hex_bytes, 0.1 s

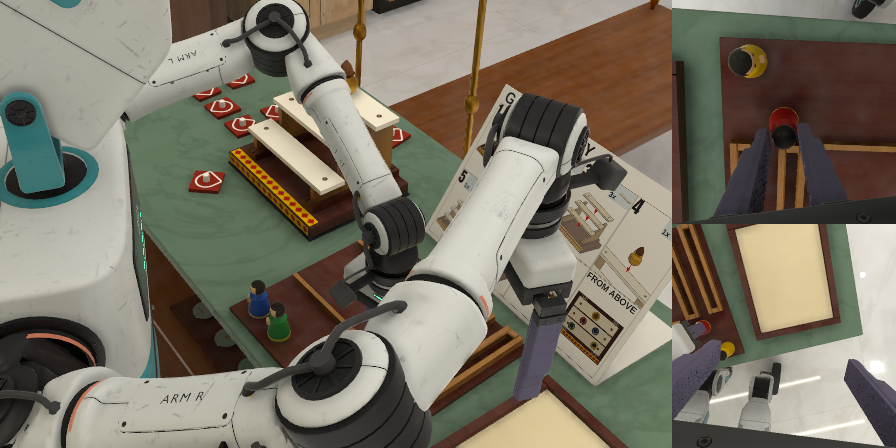R 177 650 569, 0 100 0, 23 0 -97, 128. L 75 911 749, 0 100 0, -74 0 67, 28. Base. Camera 981, 0 65 76, 100 0 0

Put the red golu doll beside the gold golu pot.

800800800800800800000800800800800800800FFF800800800
